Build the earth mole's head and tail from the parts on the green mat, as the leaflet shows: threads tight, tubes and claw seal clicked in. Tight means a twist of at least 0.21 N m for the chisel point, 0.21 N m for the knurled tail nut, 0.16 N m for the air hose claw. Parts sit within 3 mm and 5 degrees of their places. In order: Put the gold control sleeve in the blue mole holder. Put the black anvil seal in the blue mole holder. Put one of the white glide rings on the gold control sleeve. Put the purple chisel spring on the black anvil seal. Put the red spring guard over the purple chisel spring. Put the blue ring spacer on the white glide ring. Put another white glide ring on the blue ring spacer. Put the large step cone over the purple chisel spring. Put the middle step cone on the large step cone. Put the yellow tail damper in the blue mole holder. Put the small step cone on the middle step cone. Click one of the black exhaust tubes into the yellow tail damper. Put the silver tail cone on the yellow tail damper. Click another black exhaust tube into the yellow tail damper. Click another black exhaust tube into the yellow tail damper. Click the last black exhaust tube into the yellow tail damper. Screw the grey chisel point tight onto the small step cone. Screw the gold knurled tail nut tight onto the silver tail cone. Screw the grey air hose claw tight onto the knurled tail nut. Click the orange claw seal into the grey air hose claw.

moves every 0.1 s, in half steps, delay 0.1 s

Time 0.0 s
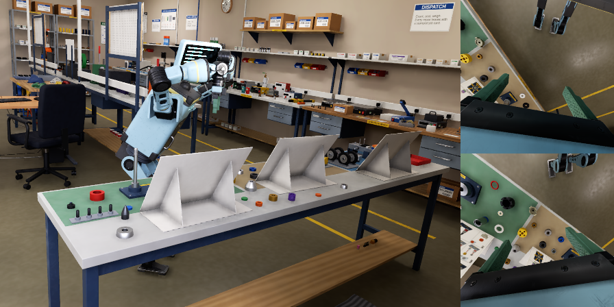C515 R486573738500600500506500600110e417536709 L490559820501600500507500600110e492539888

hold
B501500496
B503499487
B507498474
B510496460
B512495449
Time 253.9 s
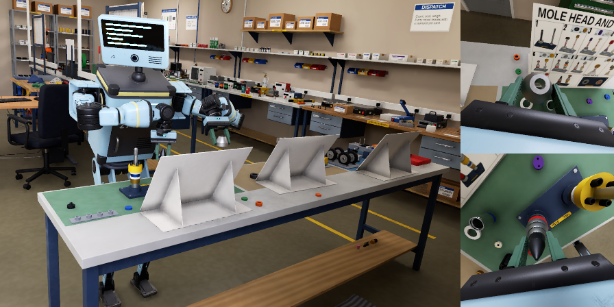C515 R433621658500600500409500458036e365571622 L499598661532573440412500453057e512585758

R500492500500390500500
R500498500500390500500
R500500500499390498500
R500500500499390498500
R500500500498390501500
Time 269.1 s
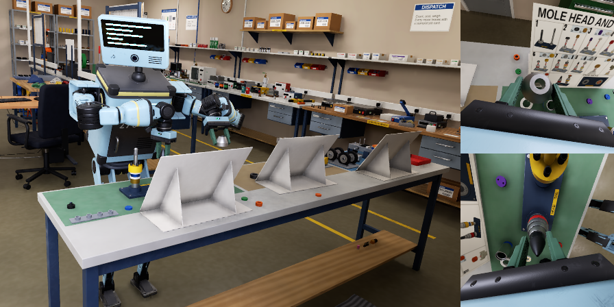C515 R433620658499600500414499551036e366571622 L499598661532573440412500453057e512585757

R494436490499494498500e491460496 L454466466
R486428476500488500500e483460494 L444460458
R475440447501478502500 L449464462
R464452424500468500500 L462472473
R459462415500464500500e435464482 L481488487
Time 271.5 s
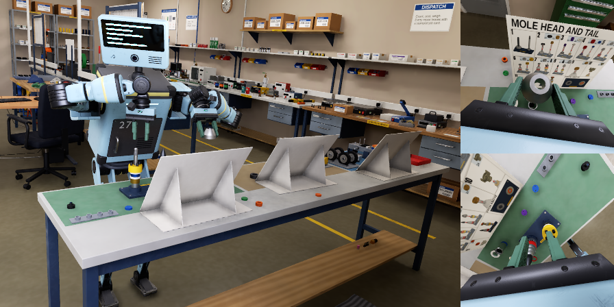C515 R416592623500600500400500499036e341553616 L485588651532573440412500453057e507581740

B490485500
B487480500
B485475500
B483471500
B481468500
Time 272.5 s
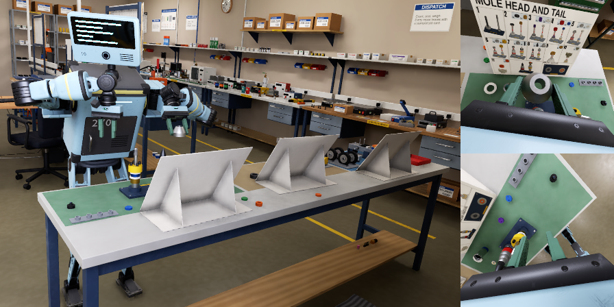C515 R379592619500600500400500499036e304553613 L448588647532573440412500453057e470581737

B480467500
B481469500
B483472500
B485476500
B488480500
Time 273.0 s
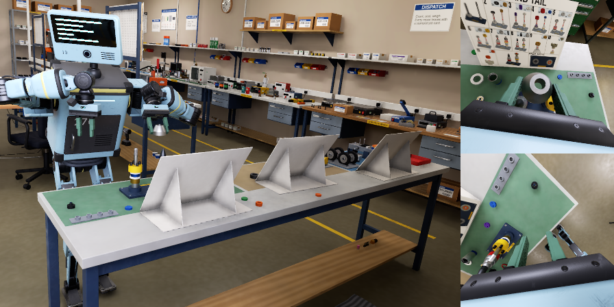C515 R359592617500600500400500499036e285553611 L429588645532573440412500453057e451581735

B491485500
B494490500
B497495500
hold
hold
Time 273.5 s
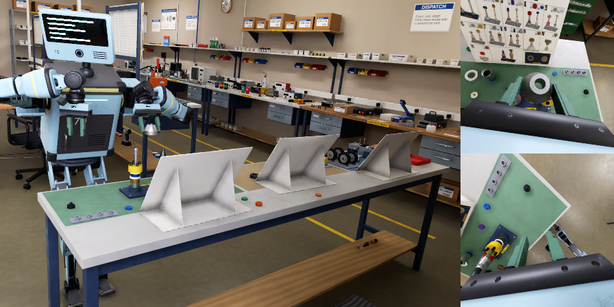C515 R354592617500600500400500499036e279553611 L423588645532573440412500453057e445581734

hold
hold
hold
L486506503
L471514505
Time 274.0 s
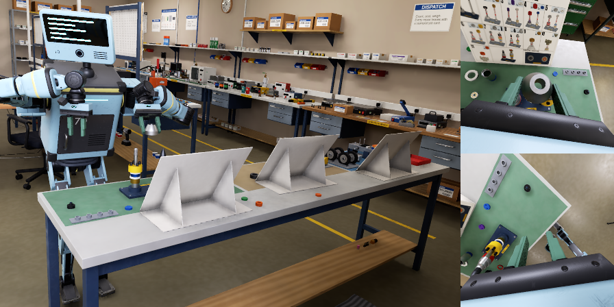C515 R354592617500600500400500499036e279553611 L422589645532573440412500453057e445581734

L449524508
L434530509
L428536511
L431536509502502499500e485506474
L445526508e491490480
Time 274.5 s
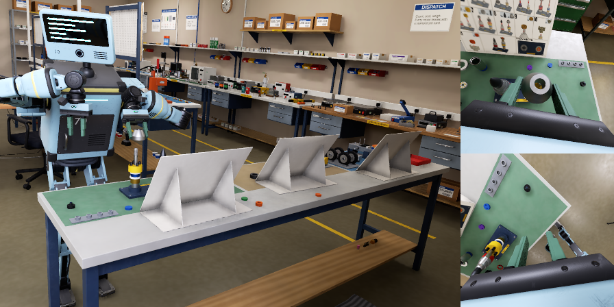C515 R354592617500600500400500499036e279553611 L407597647532573440412500453057e442585729

L463516507e494490485
L481510504500500500500e496498493
L494502501
hold
hold
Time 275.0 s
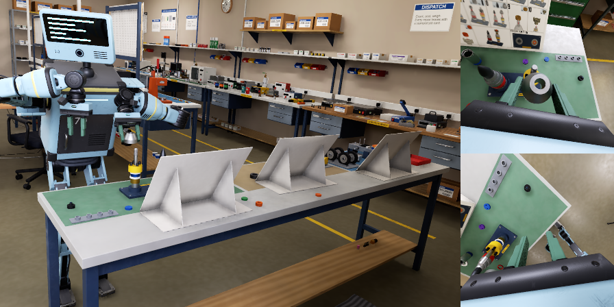C515 R354592617500600500400500499036e279553611 L400600648532573440411500454057e440584726

L515500482
L530502463
L538506453
L538510453
L526516469497500499500
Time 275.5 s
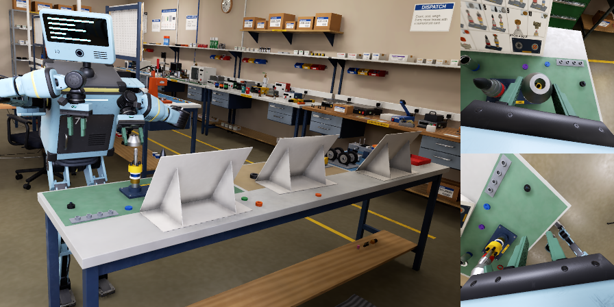C515 R354592617500600500400500499036e279553611 L407602640532574440412500453057e440584726

L508524489
L500538500
L501552502
L501566502
L500578500
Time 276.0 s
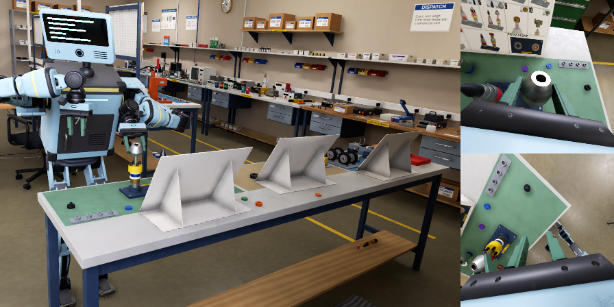C515 R354591617500600500400500499036e279553611 L409609638533571438412500453058e439588727

L502580499
L502534499
L502512499
L502506499
hold
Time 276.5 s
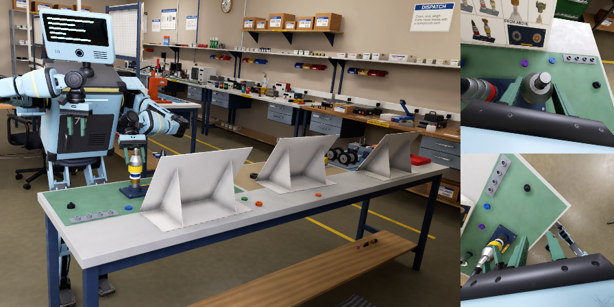C515 R354591617500600500400500499036e279553611 L409622638532573439411499454057e439595730

hold
L502506499502500499516
hold
hold
hold
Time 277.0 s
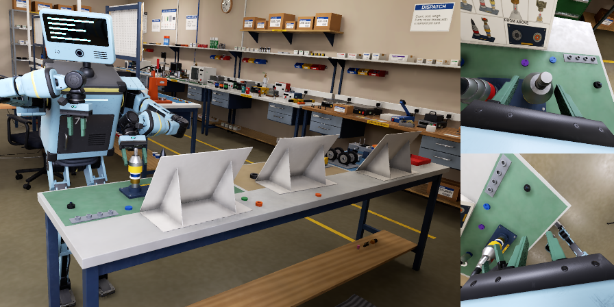C515 R354592617500600500400500499036e279553611 L409623637532573439411500454073e439596730

L497496504
L491478517e507484501
L483460530
L464454546
L453460559503498501484
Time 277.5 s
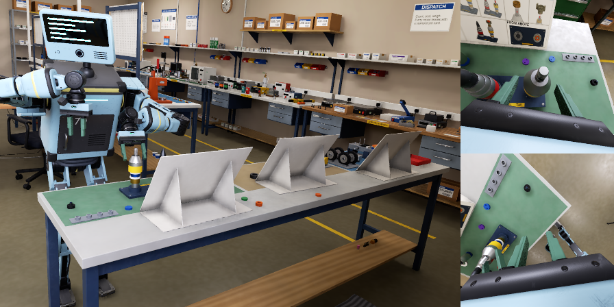C515 R354592617500600500400500499036e279553611 L406617642532573439411500454073e440593730

L482478574509492504500
L526496584513484507500
L565504583515480510500
L585504578516478512500e536486585
L592504574516478512500e534480589
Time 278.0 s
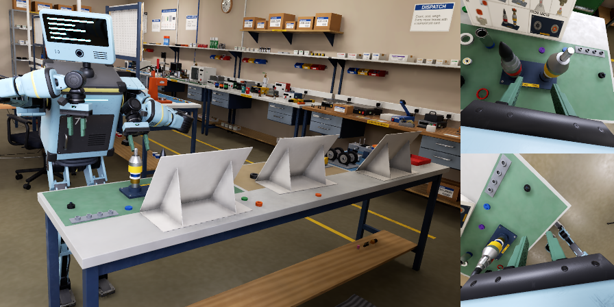C515 R354592617500600500400500499036e279553611 L411613663534580450418500443057e444591738

L591502573516478512500e528480590
L588504575514478513500e520482592
L587502577514478513500
L582504580514478513500
L578502582512478514500
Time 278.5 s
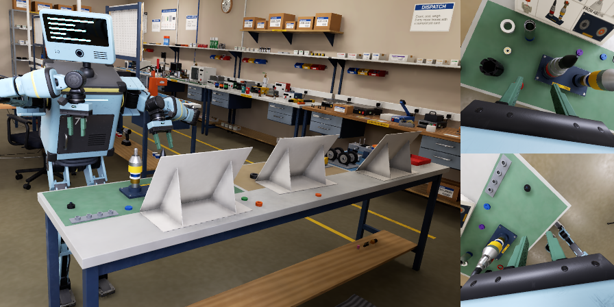C515 R354592617500600500400500499036e279553611 L435614683533589469431500428057e451586764

L575502584512478514500
L574502587511478515500
L574504587512478516500
L576508586512478516500
L577518576509478516500
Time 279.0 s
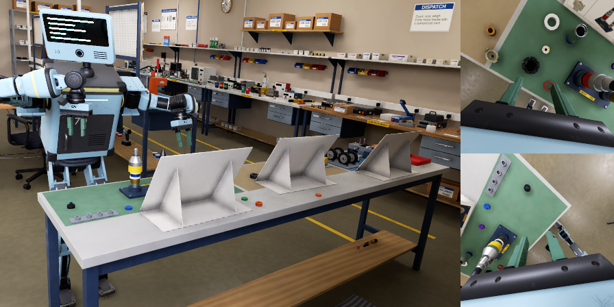C515 R354592617500600500400500499036e279553611 L458615709523596486449500414057e449578791

L580528570509478516500
L584540556507478517500
L584550544506480515500
L585562533505482513500e503508489
L582568520504484511500
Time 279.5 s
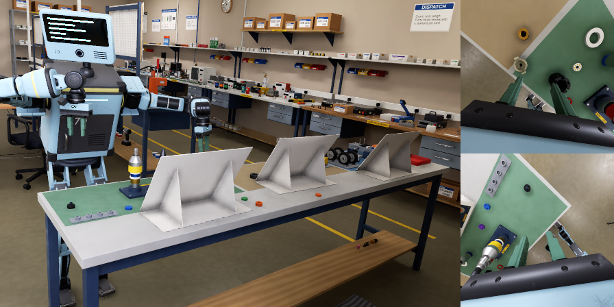C515 R354592617500600500400500499036e279553611 L480627724510599496467499406057e447578797

L581570514504486511500
L579568513504486511500
L565556509504488507500
L547542506503492505500
L523522501501496502500
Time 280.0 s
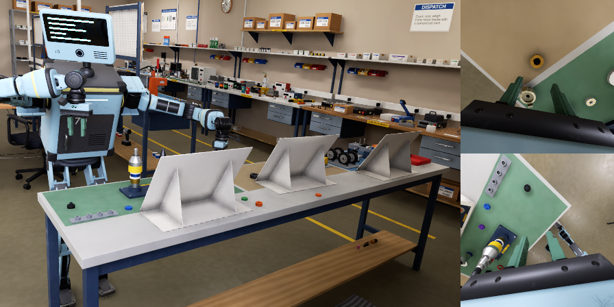C515 R354592617500600500400500499036e279553611 L498642728500600500478500402057e449583788

hold
hold
hold
L512516500
L522536499
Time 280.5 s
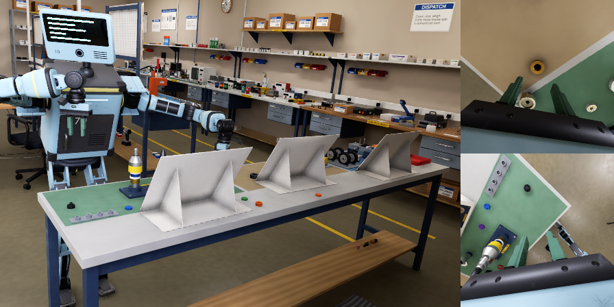C515 R354592617500600500400500499036e279553611 L501645728500600500479500402057e449585784

L526550497
L524554498
L515542498
L504524500
hold
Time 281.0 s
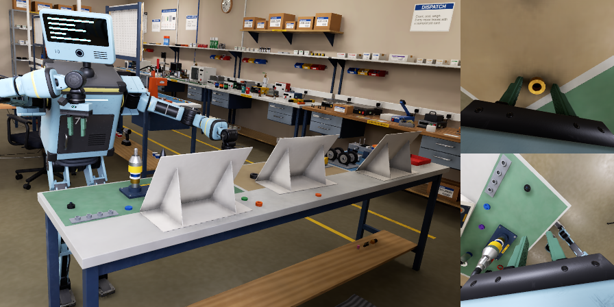C515 R354592617500600500400500499036e279553611 L506656727500600500479500402057e449590778

hold
L500508500
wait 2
L501500502
L503494501498500501460
L503492501498500501460
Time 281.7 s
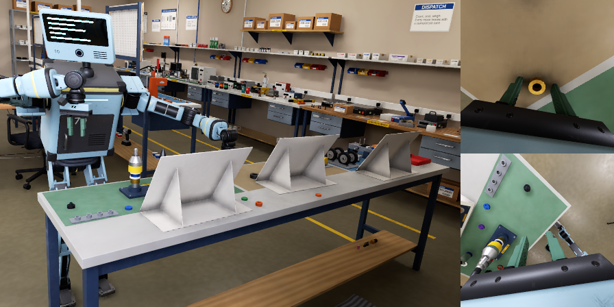C515 R354592617500600500400500499036e279553611 L506656728500600501479501402056e449590778

L500494500500500500460
L499498498500500500465
L499496498
L498478497500498500500
L492456493
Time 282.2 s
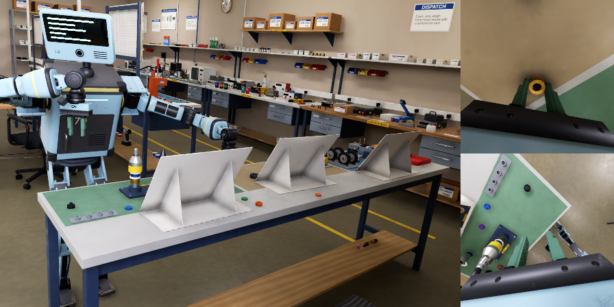C515 R354592617500600500400500499036e279553611 L506654727500600500479500402031e449589778

L478436480500494500500
L464424468500490500500
L454418459500488500500
L450418457501486502500
L445424451501484502500
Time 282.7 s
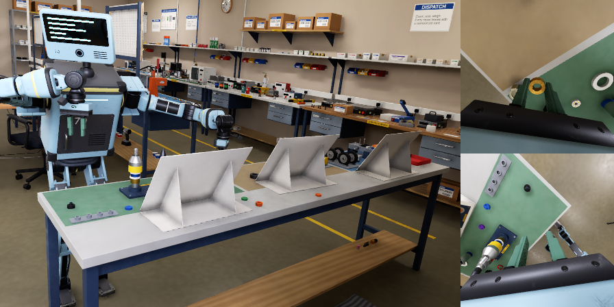C515 R354592617500600500400500499036e279553611 L498635720501600500487500401031e450584780

L440432446501484502500
L435438442501482502500
L431446438501482502500e505488465
L428456437501480502500
L426458434500480500500e504486454
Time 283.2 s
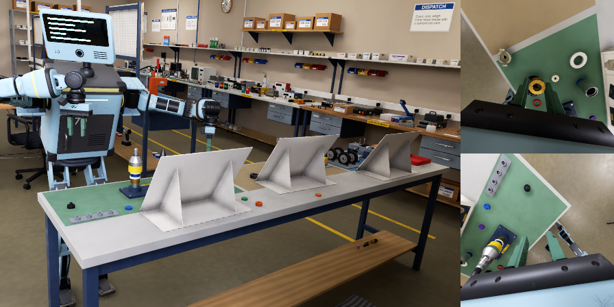C515 R354592617500600500400500499036e279553611 L480618704501600500504500400031e452581774

L426462434500480500500e503478452
L426464434501478502500e502468451
L426464434501478502500e500460447
L425462432500478500500e496458445
L425464432500478500500e493458442
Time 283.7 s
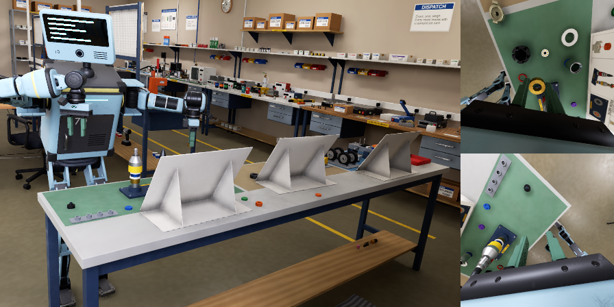C515 R354591617500600500400500499036e279553611 L458607684501600500527500404031e452571757

L426466434500480500500e489456440
L426464434500480500500e484460435
L426462434498478501500e481458437
L426464434500478500500e474460430
L426466434500478500500e469458433
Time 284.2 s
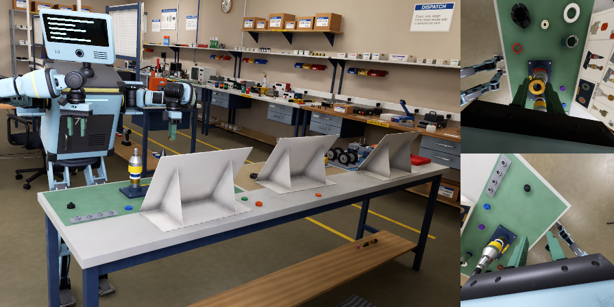C515 R354592617500600500400500499036e279553611 L440599667500600500544500410031e449562743

L423472433498478501500e464456431
L422482431500478500500
L422496431500478500500
L423506428500478500500
L424522430500480500500
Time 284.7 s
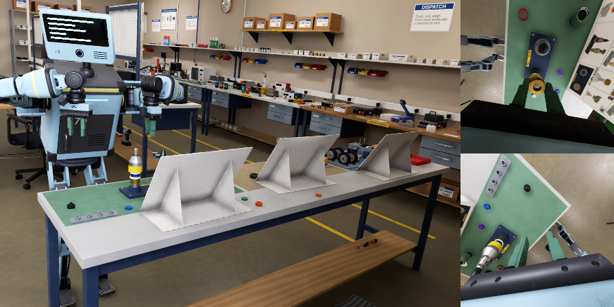C515 R354592617500600500400500499036e279553611 L416594646500600501563500423031e435553719

L430532436497480499500
L444532449497484499500
L463526466498490501500
L481516483500494500500
hold
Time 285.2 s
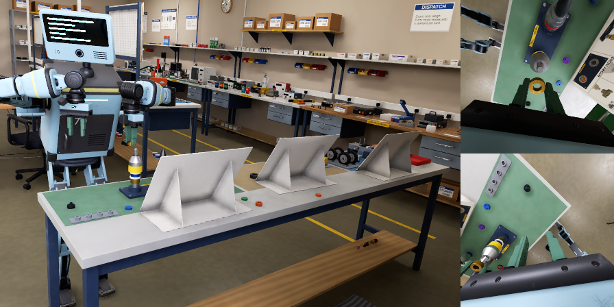C515 R354592617500600500400500499036e279553611 L403601634500600500572500431031e426556708

hold
hold
hold
hold
L516502516500496500500
L530506529500492500500
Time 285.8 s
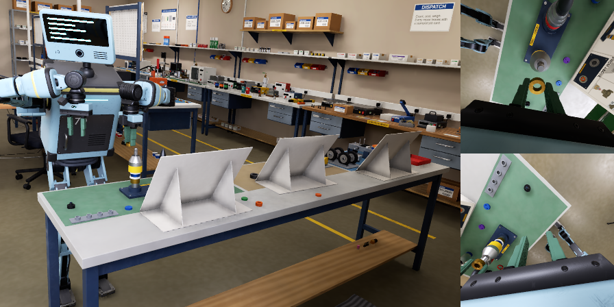C515 R354592617500600500400500499036e279553611 L404601635501600500573500432031e425556707

L528514526501492502500
L516522516501494502500
L506528506
L501532502
L500530500
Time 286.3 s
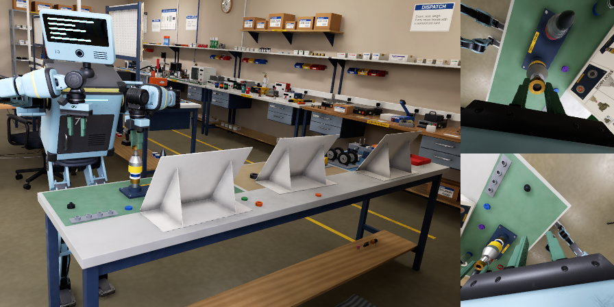C515 R354592617500600500400500499036e279553611 L409607639500600500576500436031e431559712

L502528499
L500516500
L500506500
hold
hold
L502500499500546500500
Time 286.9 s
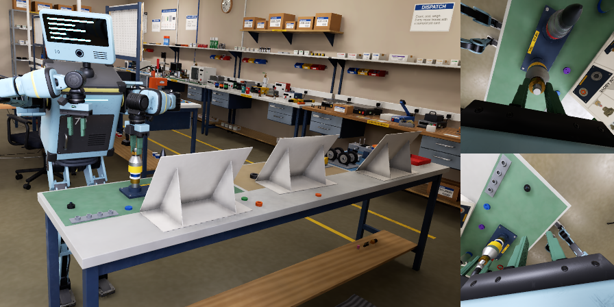C515 R354592617500600500400500499036e279553611 L409612640500600500576500435031e431562712

L502500499500592500500
L502500499500608500500
L502500499500610500500
L502500499498610501500
L502500499498610501500
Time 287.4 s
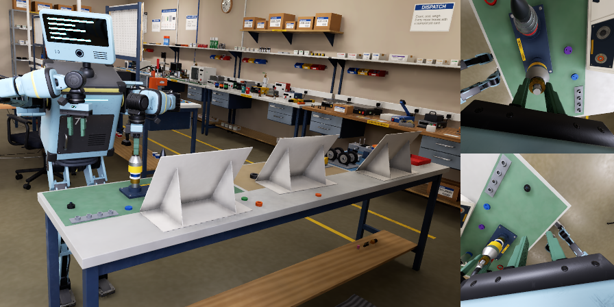C515 R354592617500600500400500499036e279553611 L409612639500600500501500400031e431563712

L502500499500610500500
L500500500499608498500e500496500
L500500500498608501500
L500500500500610500500
L500502500500610500500
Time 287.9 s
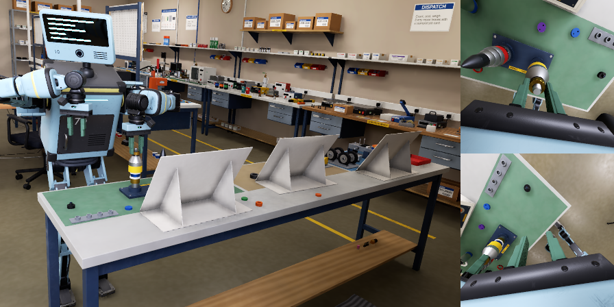C515 R354592617500600500400500499036e279553611 L409612639500600500415500448031e431563712

L500502500500610500500
L500502500500608500500
L500502500500610500500
L500502500500608500500
L501502502500610500500
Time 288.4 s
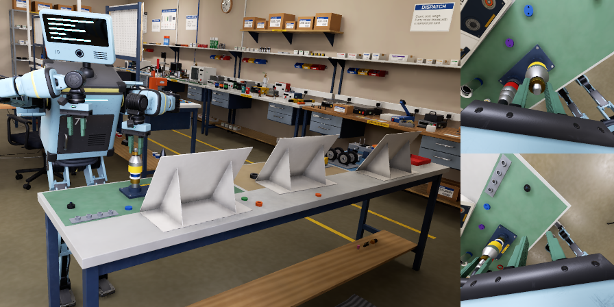C515 R354592617500600500400500499036e279553611 L408612639500600500412500547031e431564711

L501502502500610500500
L501502502500610500500e501496502
L501502502500608500500
L501502502500610500500
L501502502500610500500
